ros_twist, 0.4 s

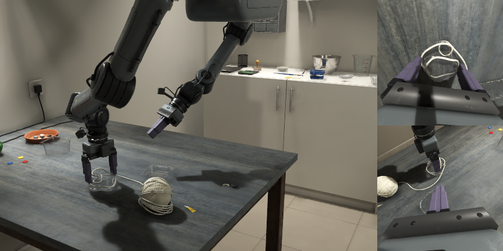R 329 -18 145, 37 69 -62, 88 -47 0, 0. L 408 172 40, 0 -1 -100, -26 -97 1, 87. Base. Camera -529 1090 592, 51 -81 -29, -85 -53 -2

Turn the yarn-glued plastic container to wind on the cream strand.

right_twist: {linear: {x: 0.000, y: 0.000, z: 0.000}, angular: {x: 0.00, y: 0.00, z: 0.00}}
right_gripper: {position: 0.000}
left_twist: {linear: {x: 0.024, y: -0.006, z: 0.000}, angular: {x: 0.00, y: 0.00, z: 0.09}}
left_gripper: {position: 0.085}
cmd_vel: {linear: {x: 0.000, y: 0.000}, angular: {z: 0.000}}
